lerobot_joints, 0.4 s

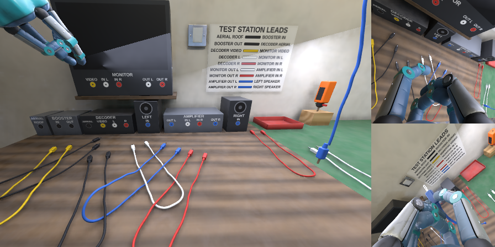R joints 127 75 -60 90 -94 95 43, 473 -300 1452, 84 0 -55, -55 -1 -84, 0, tips 0 16 98, 10 0 122, 0 -16 74, -10 0 121. L joints 75 81 -50 129 -104 70 50, 472 245 1099, 62 -22 -75, 70 -26 66, 0, tips 0 -16 98, 15 0 123, 0 16 74, -15 0 123. Torso joints 427. Base. Head 0 20. Camera 170 0 1060, 94 0 -35, 0 -100 0
{"right_j1.pos": 127.0, "right_j2.pos": 75.2, "right_j3.pos": -60.4, "right_j4.pos": 89.6, "right_j5.pos": -94.1, "right_j6.pos": 95.4, "right_j7.pos": 42.5, "right_grip.pos": 0, "right_thumb_x.pos": 0.0, "right_thumb_y.pos": 15.7, "right_thumb_z.pos": 98.5, "right_index_x.pos": 10.1, "right_index_y.pos": 0.0, "right_index_z.pos": 121.7, "right_middle_x.pos": 0.0, "right_middle_y.pos": -15.7, "right_middle_z.pos": 74.2, "right_ring_x.pos": -9.8, "right_ring_y.pos": 0.0, "right_ring_z.pos": 120.8, "left_j1.pos": 74.7, "left_j2.pos": 81.3, "left_j3.pos": -50.0, "left_j4.pos": 129.3, "left_j5.pos": -103.6, "left_j6.pos": 70.2, "left_j7.pos": 50.5, "left_grip.pos": 0, "left_thumb_x.pos": 0.0, "left_thumb_y.pos": -15.7, "left_thumb_z.pos": 97.8, "left_index_x.pos": 14.8, "left_index_y.pos": 0.0, "left_index_z.pos": 123.3, "left_middle_x.pos": 0.0, "left_middle_y.pos": 15.9, "left_middle_z.pos": 74.0, "left_ring_x.pos": -14.8, "left_ring_y.pos": 0.0, "left_ring_z.pos": 123.3, "t1.pos": 426.9, "forward.pos": 0.0, "left.pos": 0.0, "turn_left.pos": 0.0, "pan.pos": 0.1, "tilt.pos": 20.1}

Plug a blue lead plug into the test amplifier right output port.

{"right_j1.pos": 127.0, "right_j2.pos": 75.2, "right_j3.pos": -60.4, "right_j4.pos": 89.5, "right_j5.pos": -94.1, "right_j6.pos": 95.4, "right_j7.pos": 42.5, "right_grip.pos": 0, "right_thumb_x.pos": 0.0, "right_thumb_y.pos": 23.7, "right_thumb_z.pos": 85.3, "right_index_x.pos": -7.5, "right_index_y.pos": 0.0, "right_index_z.pos": 111.0, "right_middle_x.pos": 0.0, "right_middle_y.pos": -17.4, "right_middle_z.pos": 79.7, "right_ring_x.pos": 6.8, "right_ring_y.pos": 0.0, "right_ring_z.pos": 110.7, "left_j1.pos": 74.7, "left_j2.pos": 81.2, "left_j3.pos": -50.0, "left_j4.pos": 129.3, "left_j5.pos": -103.6, "left_j6.pos": 70.2, "left_j7.pos": 50.5, "left_grip.pos": 0, "left_thumb_x.pos": 0.0, "left_thumb_y.pos": -23.2, "left_thumb_z.pos": 85.0, "left_index_x.pos": 15.3, "left_index_y.pos": 0.0, "left_index_z.pos": 122.7, "left_middle_x.pos": 0.0, "left_middle_y.pos": 17.3, "left_middle_z.pos": 79.3, "left_ring_x.pos": -15.3, "left_ring_y.pos": 0.0, "left_ring_z.pos": 122.7, "t1.pos": 426.9, "forward.pos": 0.1, "left.pos": 0.0, "turn_left.pos": 0.0, "pan.pos": 0.1, "tilt.pos": 20.1}
